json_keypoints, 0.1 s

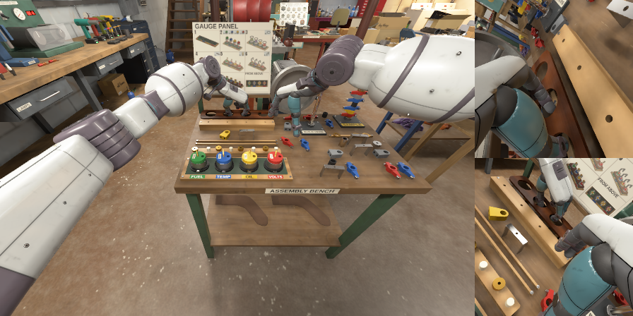R 810 -167 118, 1 1 -100, 91 42 1, 119, tips 21 -14 152, 30 130 153, 6 130 155. L 1030 3 31, 35 0 -94, -5 100 -1, 26, tips 21 -26 153, 22 -90 154, 8 -55 93. Base. Head 0 43. Camera 263 0 448, 73 0 -68, 0 -100 0
{"right": {"points": [808.9, -168.3, 237.8, 746.6, -196.2, 117.1, 872.6, -137.4, 118.5], "thumb": [21.4, -13.8, 151.8], "index": [29.7, 129.8, 153.5], "middle": [6.0, 130.3, 154.7]}, "left": {"points": [988.7, 2.5, 143.5, 1029.3, 25.8, 30.7, 1031.4, -20.3, 31.3], "thumb": [21.3, -25.5, 153.0], "index": [22.4, -89.7, 154.2], "middle": [8.2, -54.6, 93.3]}, "base": [0.0, 0.0, 0.000], "head": [0.001, 0.750]}

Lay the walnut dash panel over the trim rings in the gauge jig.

{"right": {"points": [808.7, -168.2, 237.9, 746.5, -196.2, 117.2, 872.4, -137.4, 118.7], "thumb": [21.5, -13.3, 151.5], "index": [29.8, 129.2, 153.5], "middle": [5.8, 130.2, 154.0]}, "left": {"points": [988.4, 2.7, 143.4, 1029.1, 25.5, 30.6, 1031.2, -19.4, 31.2], "thumb": [21.3, -27.5, 153.0], "index": [22.2, -89.8, 154.2], "middle": [8.1, -54.5, 93.4]}, "base": [0.1, -0.2, 0.000]}
